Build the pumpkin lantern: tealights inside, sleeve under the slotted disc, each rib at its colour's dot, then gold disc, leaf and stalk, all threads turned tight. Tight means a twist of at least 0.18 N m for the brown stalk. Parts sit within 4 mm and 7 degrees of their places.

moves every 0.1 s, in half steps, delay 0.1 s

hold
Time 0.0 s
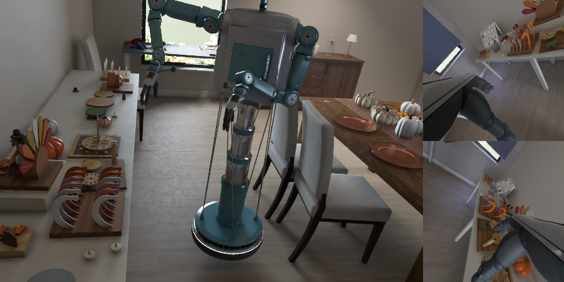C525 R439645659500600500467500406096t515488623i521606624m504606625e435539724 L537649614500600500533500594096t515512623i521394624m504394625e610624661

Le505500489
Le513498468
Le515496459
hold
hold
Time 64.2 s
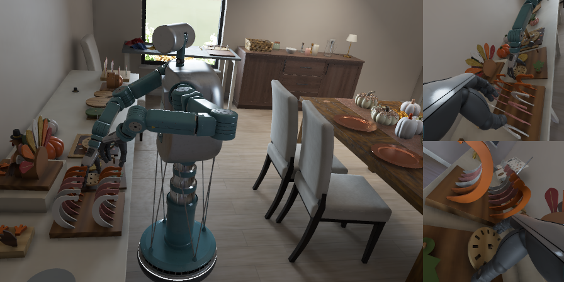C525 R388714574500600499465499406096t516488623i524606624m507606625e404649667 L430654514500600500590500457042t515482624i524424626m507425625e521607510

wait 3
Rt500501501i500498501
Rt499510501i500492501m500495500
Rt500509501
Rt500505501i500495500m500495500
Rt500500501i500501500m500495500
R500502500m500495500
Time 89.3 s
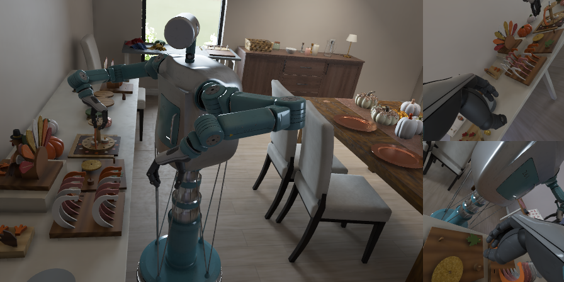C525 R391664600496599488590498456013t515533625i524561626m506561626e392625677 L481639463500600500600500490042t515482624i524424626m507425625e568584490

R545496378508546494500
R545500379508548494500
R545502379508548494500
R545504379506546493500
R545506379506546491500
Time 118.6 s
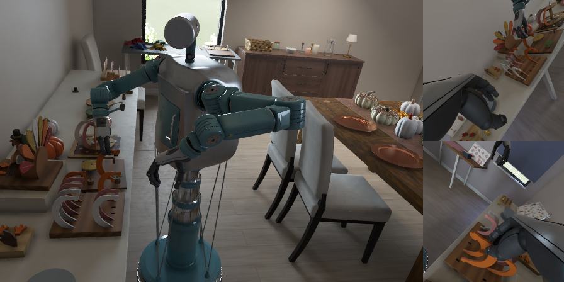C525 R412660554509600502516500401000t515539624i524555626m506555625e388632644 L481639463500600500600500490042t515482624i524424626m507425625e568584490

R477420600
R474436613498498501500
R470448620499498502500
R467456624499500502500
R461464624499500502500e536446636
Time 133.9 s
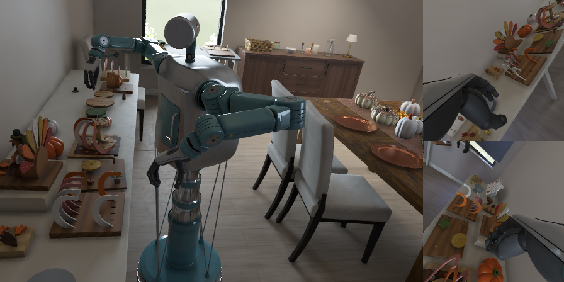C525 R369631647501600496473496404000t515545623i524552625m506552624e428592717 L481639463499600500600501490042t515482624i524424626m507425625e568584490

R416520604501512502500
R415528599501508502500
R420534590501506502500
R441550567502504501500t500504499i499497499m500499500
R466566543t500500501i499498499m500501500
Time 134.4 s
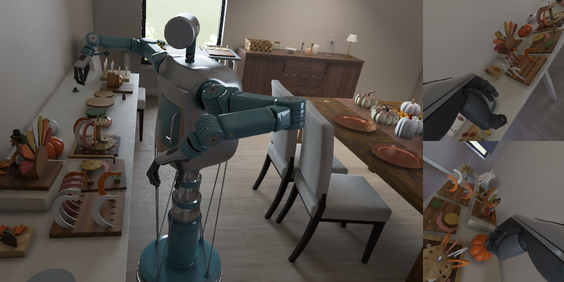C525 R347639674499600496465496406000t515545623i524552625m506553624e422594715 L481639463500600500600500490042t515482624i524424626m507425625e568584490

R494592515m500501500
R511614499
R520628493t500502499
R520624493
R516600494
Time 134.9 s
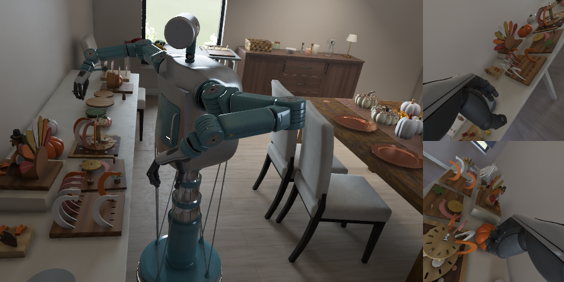C525 R349665676499600496465496406000t515544624i524552625m506554624e420597714 L481639463500600500600500490042t515482624i524424626m507425625e568584490

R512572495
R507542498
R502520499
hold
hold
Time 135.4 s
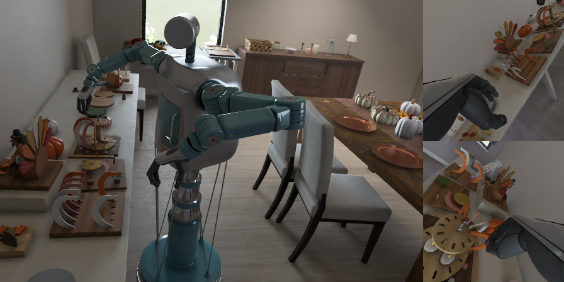C525 R350678675499600496465496406000t515544624i524552625m506554624e418599713 L481639463500600500600500490042t515482624i524424626m507425625e568584490

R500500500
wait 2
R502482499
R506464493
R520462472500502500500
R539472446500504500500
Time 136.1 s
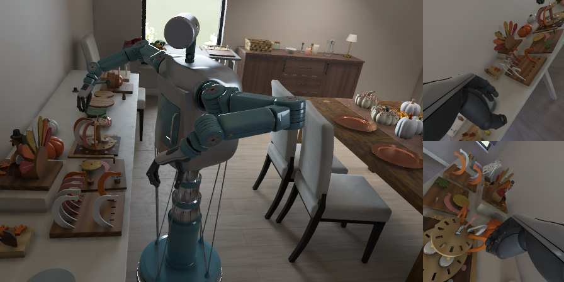C525 R352673673499600497465496406000t515544624i524552625m506554624e421597714 L481639463500600500600500490042t515482624i524424626m507425625e568584490

R556486424501506498500
R568498410501508498500e520488510
R572510403501510498500
R572514401501510498500
R571522405501510496500
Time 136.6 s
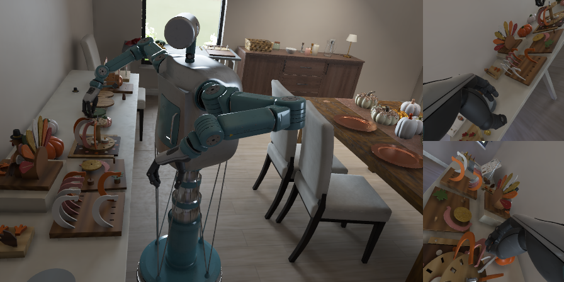C525 R369673650500600498458498409000t515544624i524552625m506554624e424593716 L481639463500600500600500490042t515482624i524424626m507425625e568584490

R569528407501510496500
R568536408499510496500
R565544412499510498500
R559558420501510498500
R547572434501510498500
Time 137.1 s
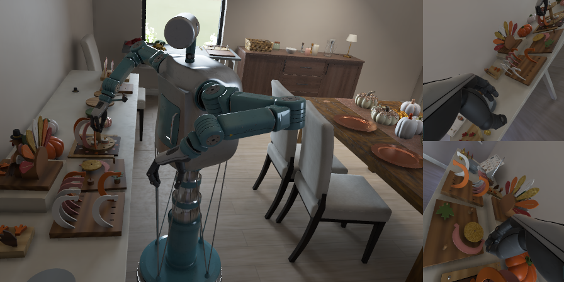C525 R386683627502600499451500413000t515544624i524552625m506554624e414602710 L481639463500600500600500490042t515482624i524424626m507425625e568584490

R528588458
R511596482
R502584499
R499562502
R500534500
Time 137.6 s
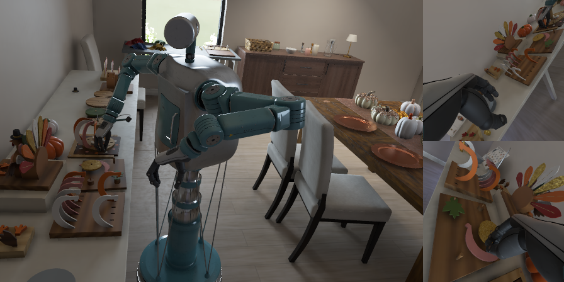C525 R389704621503600499448500414000t515544624i524552625m506554624e408616703 L481639463500600500600500490042t515482624i524424626m507425625e568584490

R500512500
hold
hold
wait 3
R500518500500502500500e494506492
R500536500
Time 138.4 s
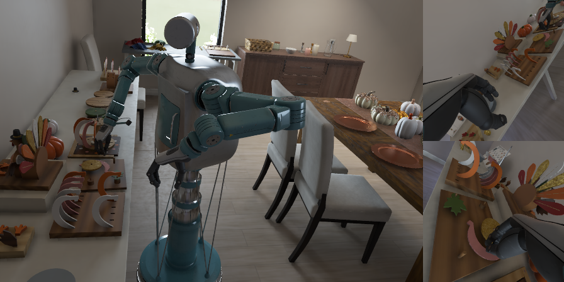C525 R389706621503600499448500414000t515544624i524552625m506554624e407618702 L481639463500600500600500490042t515482624i524424626m507425625e568584490

R498546499500502500500
R500544500498504499500
R500534500
R500522500
R500510500
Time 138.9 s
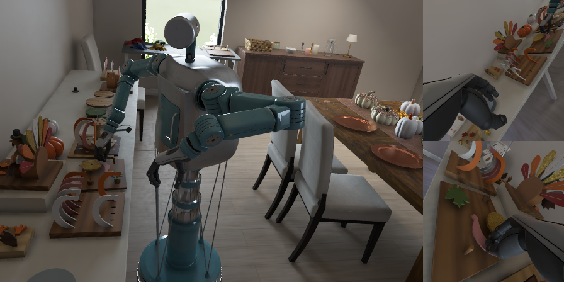C525 R389716621503600498446500416000t515544624i524552625m506554624e407623699 L481639463500600500600500490042t515482624i524424626m507425625e568584490

hold
R504504507502508501500
R508504515502516501500
R512506518502520501500
R513506520501520498500
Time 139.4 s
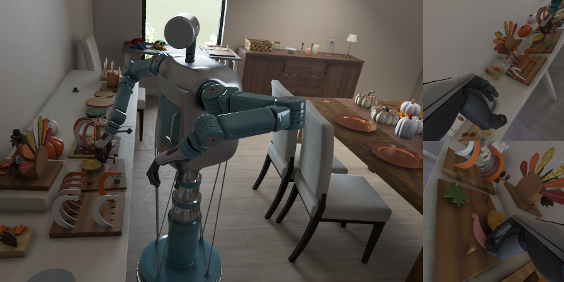C525 R391717622502600497439499421000t515543624i524552625m506554624e409624700 L481639463500600500600500490042t515482624i524424626m507425625e568584490

R513506520501522498500
R513506520502522499500
R510500515502520501500
R509498513500516500500
R506498508500510500500
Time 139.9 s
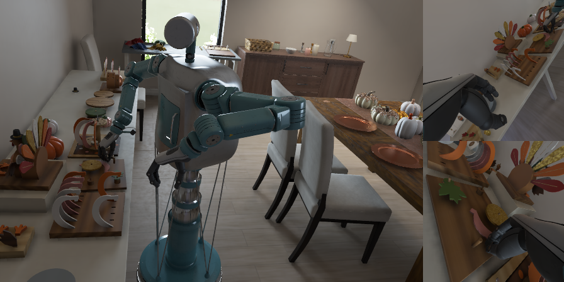C525 R393717626503600498427500432000t515543624i524552625m506554624e412625703 L481639463500600500600500490042t515482624i524424626m507425625e568584490

hold
R500500500
hold
hold
R500482500
R499462504499498502500
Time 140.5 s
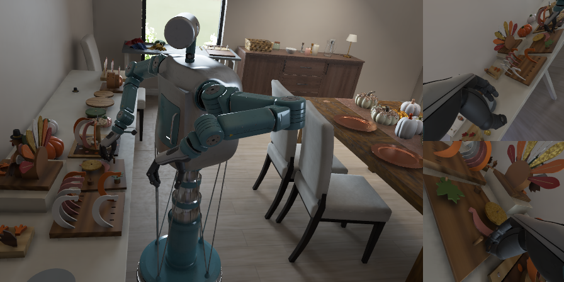C525 R394716627503600498425501434000t515543624i524552625m506554624e412624703 L481639463500600500600500490042t515482624i524424626m507425625e568584490

R491452512499492504500
R484454523498486508500
R479468532495482509500
R479484532495480511500
R488496522
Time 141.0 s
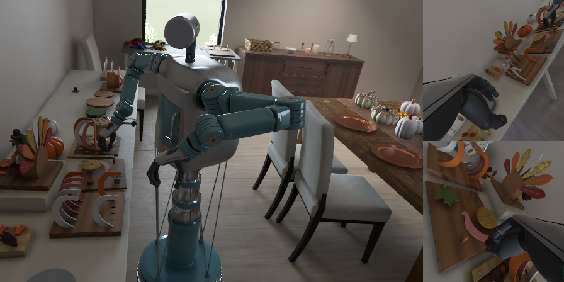C525 R390707633496600495434494425000t515543624i524552625m506554624e414612708 L481639463500600500600500490042t515482624i524424626m507425625e568584490

R496500507499496502500
hold
hold
R500500500
Rt503503499i501502501m500500501
Rt523512496i505526504m501514505
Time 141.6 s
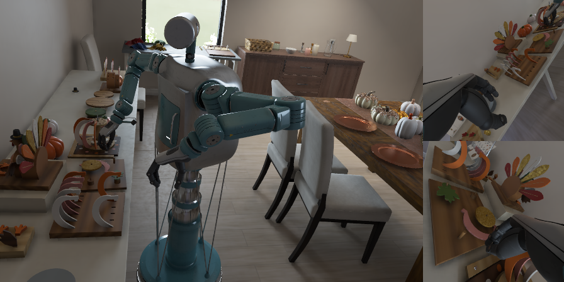C525 R389707634495600495435493424000t515544624i524553625m506554625e414612709 L481639463500600500600500490042t515482624i524424626m507425625e568584490

Rt541525485i507558496m501548506
Rt543537471i506576477m499579491
Rt523543461i502562469m497575477
Rt502536465i497533476
Ri495512489
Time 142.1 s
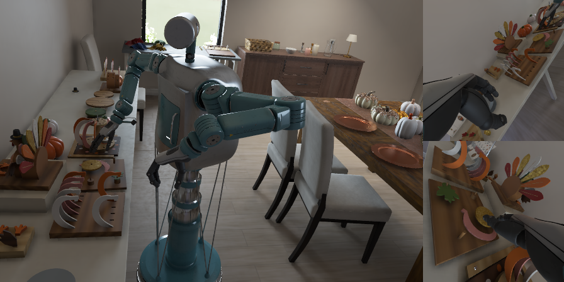C525 R389707634495600495435493424031t563597580i529640600m505646610e414612709 L481639463500600500600500490042t515482624i524424626m507425625e568584490

Rt493508494i497502498m500503497
Rt498496506i499493507m500475515
Rt493489513i501483515m500421513
Rt485483515i502479516m501399473
Rt475483511i501478514m501428443
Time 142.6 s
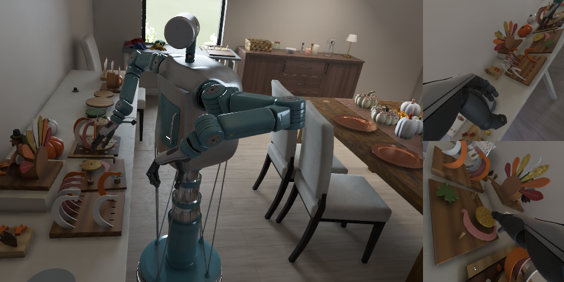C525 R389707634495600495435493424000t551591590i528626613m505567619e414612709 L481639463500600500600500490042t515482624i524424626m507425625e568584490

Rt481488506i501485508m501473446
Rt492494501i500491504
Rt499498499i500496502m500500492
Rt500498500m500500497
R498510499
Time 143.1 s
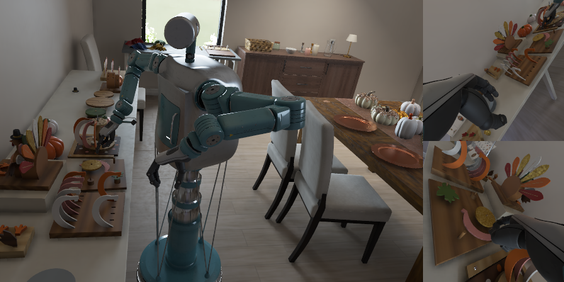C525 R389707634495600495435493424000t533579594i529610621m505540564e414612709 L481639463500600500600500490042t515482624i524424626m507425625e568584490

R497526497
R497538495
R498540493
R495536495
R495532495
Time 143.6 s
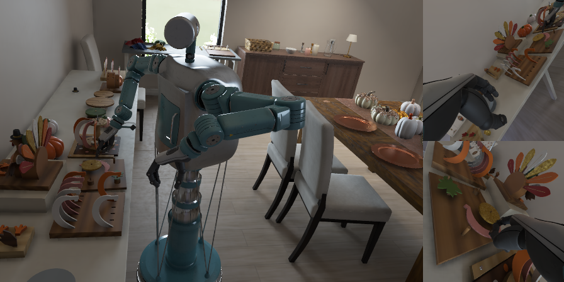C525 R388715633495600495435493424000t533578595i529610622m506540564e413619706 L481639463500600500600500490042t515482624i524424626m507425625e568584490

R495528495
R497526495
R499518498
hold
R498502499
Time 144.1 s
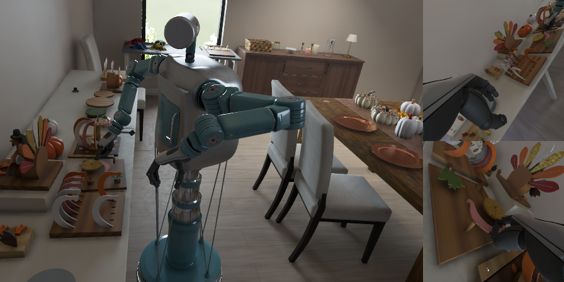C525 R388720632495600495435493424000t533578595i529610622m506540564e413623704 L481639463500600500600500490042t515482624i524424626m507425625e568584490

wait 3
R504500507
R507500514
R510502517
R511502520i500499500
R511500520
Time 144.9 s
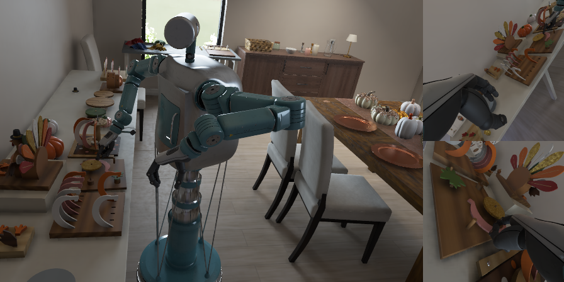C525 R389720634495600495435493424000t533578595i529611621m506540564e414622706 L481639463500600500600500490042t515482624i524424626m507425625e568584490

R511500520
R511500520
R511500520i500499500
R509502519
R506502516
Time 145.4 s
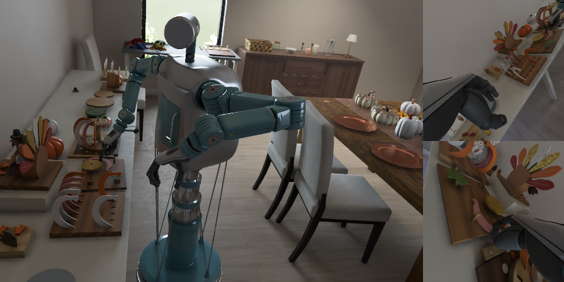C525 R392720639495600495435493424000t533578595i529610621m506540564e416619708 L481639463500600500600500490042t515482624i524424626m507425625e568584490

R504500509
Ri499498501
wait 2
Ri500499500
Ri501500500
hold
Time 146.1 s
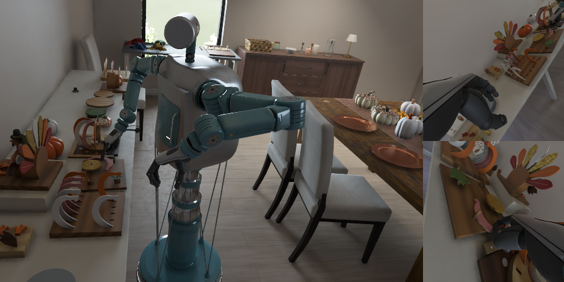C525 R393720641495600495435493424000t533578595i529610621m506540564e416619708 L481639463500600500600500490042t515482624i524424626m507425625e568584490

hold
Lt500501500i499499500m499500500
Ri499500500 Lt500507501i498491501m499509497
Lt500518501i495480501m498524480
Lt500525499i495478499m499530460
Lt501523498i494480497m501520460
Li495489497m501506476
Lm501502491
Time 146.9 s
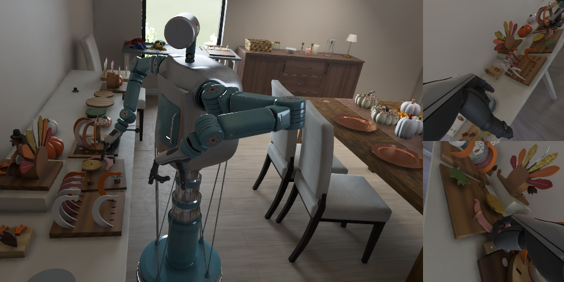C525 R393720641495600495435493424000t533578595i528610621m506540564e416619708 L481639463500600500600500490067t515509624i517397625m506457583e568584490

Ri501500500 Lm500500495
Lm500500495
R500492500 L493492504t499490501i500505501
R499478498 L478476511t499485501i500510501
R499454498 L452470526500496500500t499486498i500512501
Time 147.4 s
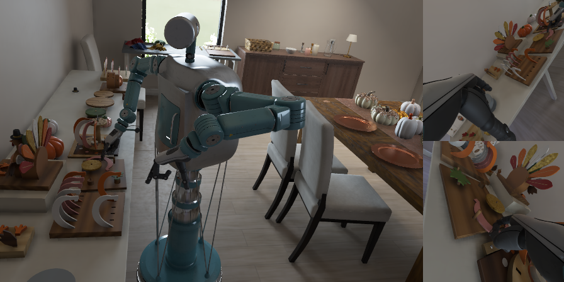C525 R393719641495600495435493424000t533578595i529610621m506540564e416617709 L480637464500600500600500490064t515506624i515398625m506457574e568584490

R499426498 L420480545500492500500t500489493i500513495
R498406499 L400494558500488500500t501488485i500513488
R498398499 L392506564500484500500t501489485i501513483
R496396501 L393514569500482500500t501489490i501510488
R491396504501498498500e522406510 L393518573499480502500t500495495i501508494
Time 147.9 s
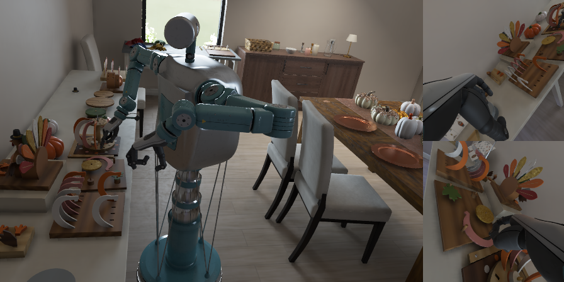C525 R392698640495600495435493424000t533578595i529610621m506540564e417597712 L458635477500600500600500500031t516485609i516422610m506457574e551593476

R481398507501496498500 L397522576499478502500i500503499
R471400509502496499500 L402526579499478502500e360586465
R461404512503496497500 L407528585500478500500t500497499i500502499m500500499
R455406515503494497500 L410530588500478500500t500499500i500502500m500499500
R450410518503492497500 L417534594499480502500i500502499
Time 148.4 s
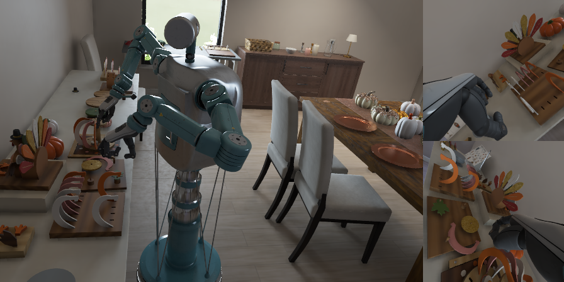C525 R384669644497600497438496422000t533578595i529610621m506540564e422569708 L431642501501600500598499521022t516480606i517428607m506457574e514615469

R448412517503492497500 L422538597499480502500t501496500i501505499m500500498
R455422515503494497500 L429540601499480502500t500501500i500501500m500500501
R464440511502496499500 L435540605500478500500t500497500i500503500m500500499e372540559
R477464508501498498500 L442542609500480500500t500500501i499497501m500500501e382536570
R490486506 L449544613500480500500e393536581
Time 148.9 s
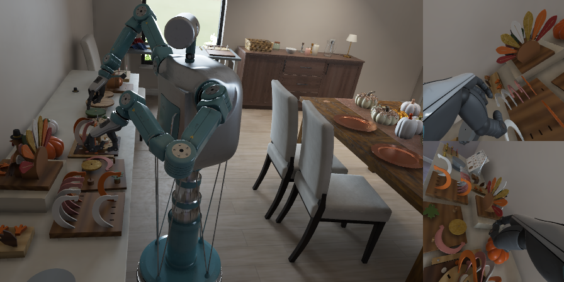C525 R375652647499600500442500419000t533578595i529610621m506540564e424549695 L414651524501600500593500537019t516478606i517431607m506456573e480627482

R498498501500500500500 L455548612499480502500e405536591
L461548614499480502500i500499500e416530596
L467552615502480501500t500500499e422506591
L471554614502480501500e423478585
L475560607500482500500e434480586
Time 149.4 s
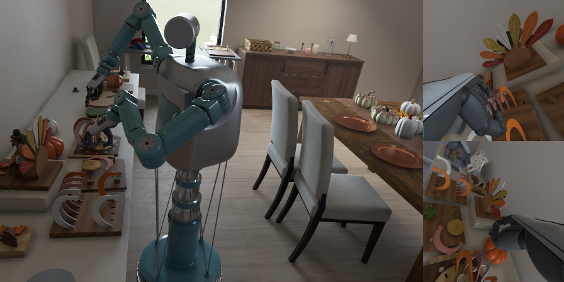C525 R374651647500600500442500418000t533578595i529610621m506540564e424548694 L404664554501600500584500554021t516478606i517428608m506456574e457631506

L481566603500488500500e455506591
L486566583502492501500e476524581
L492558554
L496540524
L500518508
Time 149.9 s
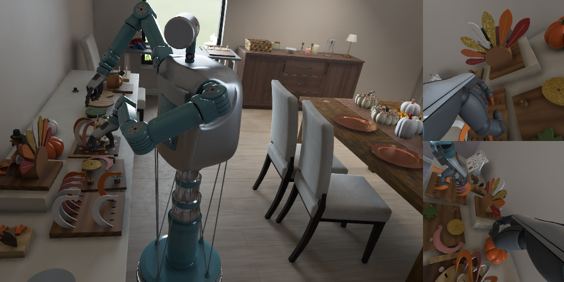C525 R374651647500600500442500418000t533578595i529610621m506540564e424549694 L401681575501600500579500561021t516478606i517428608m506456574e451634524

hold
L500500500500500500500
hold
hold
B500499500
B497493500
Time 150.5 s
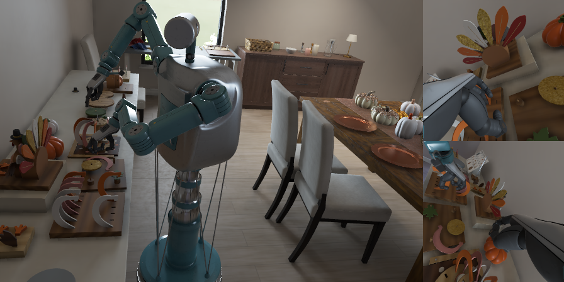C525 R374651647500600500442500418000t533578595i529610621m506540564e424549694 L400681575500600500579500561021t516478606i517428608m506456574e451635524

B493481500
B488468500
B483457500
B480449500
B479445500
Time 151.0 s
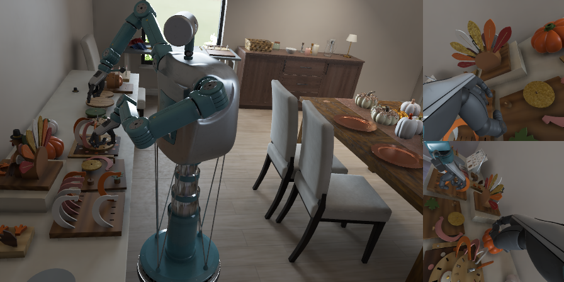C525 R371651667500600500442500418000t533578595i529610621m506540564e421549714 L398681595500600500579500561021t516478606i517428608m506456574e449635543

B479445500
B480448500
B482454500
B486463500
B491475500
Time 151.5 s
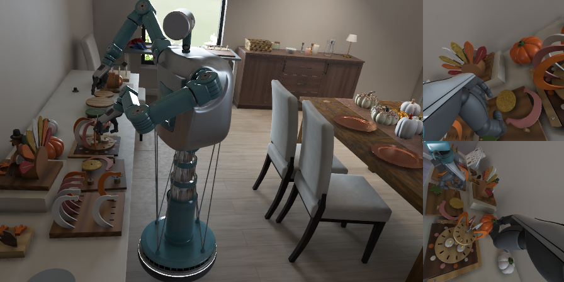C525 R367651696500600500442500418000t533578595i529610621m506540564e417549742 L393681624500600500579500561021t516478606i517428608m506456574e444635572

B496488500
hold
hold
hold
hold
